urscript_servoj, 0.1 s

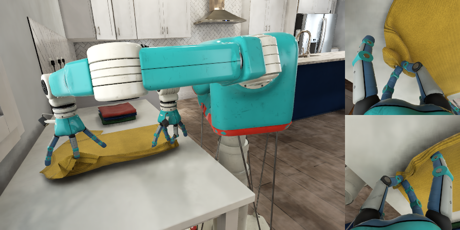R joints 82 6 -78 104 -104 92 -14, 265 69 46, 1 -2 -100, 60 -80 2, 0, tips 0 -7 123, 75 0 122, 0 6 123, -75 0 122. L joints 85 44 -81 75 -86 82 -12, 555 205 85, -1 0 -100, 52 -86 0, 0, tips 0 5 123, 76 0 122, 0 -8 122, -84 0 118. Torso joints 383. Base. Camera 255 746 374, -1 -95 -32, -100 2 -6
servoj([1.4374, 0.1075, -1.3529, 1.8133, -1.8065, 1.6037, -0.2468]) # right
rq_move(255) # right
set_thumb([0.000, -0.007, 0.123]) # right
set_index([0.075, 0.000, 0.122]) # right
set_middle([0.000, 0.006, 0.123]) # right
set_ring([-0.075, 0.000, 0.122]) # right
servoj([1.4902, 0.7759, -1.4080, 1.3085, -1.4982, 1.4257, -0.2057]) # left
rq_move(255) # left
set_thumb([0.000, 0.005, 0.123]) # left
set_index([0.076, 0.000, 0.122]) # left
set_middle([0.000, -0.008, 0.122]) # left
set_ring([-0.084, 0.000, 0.118]) # left
set_torso([0.383])
set_base([0.000, 0.000, 0.0000])

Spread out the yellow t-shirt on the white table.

servoj([1.4386, 0.1049, -1.3559, 1.8080, -1.8076, 1.6002, -0.2646]) # right
set_thumb([0.000, 0.022, 0.097]) # right
set_middle([0.000, -0.034, 0.080]) # right
servoj([1.4852, 0.7840, -1.4097, 1.3186, -1.5006, 1.4205, -0.1891]) # left
set_thumb([0.000, -0.026, 0.095]) # left
set_index([0.075, 0.000, 0.122]) # left
set_middle([0.000, 0.031, 0.083]) # left
set_ring([-0.085, 0.000, 0.118]) # left
set_base([0.000, 0.000, -0.0004])
